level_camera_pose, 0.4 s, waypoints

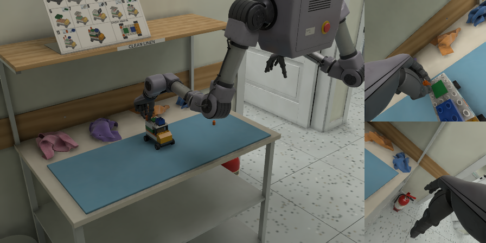R 468 697 1947, 0 100 0, -60 0 80, 96, tips 15 -12 123, 26 105 124, 5 106 125, -16 106 122, -40 102 103. L -171 805 1678, 0 100 0, 58 0 -81, 9, tips 15 -34 124, 21 -57 125, 5 -58 124, -12 -43 56, -27 -37 54. Base. Camera 935, -1 44 90, 100 1 0
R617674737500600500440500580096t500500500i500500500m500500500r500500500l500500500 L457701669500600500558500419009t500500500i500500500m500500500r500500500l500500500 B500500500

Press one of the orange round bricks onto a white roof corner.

L457701669500600500558500418000t500494498i500506498m500502499l499498498 B500501500
